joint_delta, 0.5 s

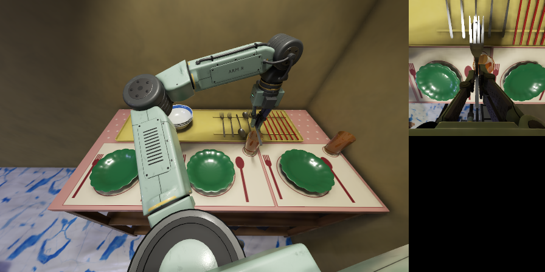R joints -13 107 73 102 -111 -102 100, 573 -310 179, 1 0 -100, -25 -97 0, 7. Torso joints 584. Base. Head -14 47. Camera 234 -19 533, 66 -17 -73, -24 -97 0

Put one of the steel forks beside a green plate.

R611522517600466561298494 T499 B500500500 E500500
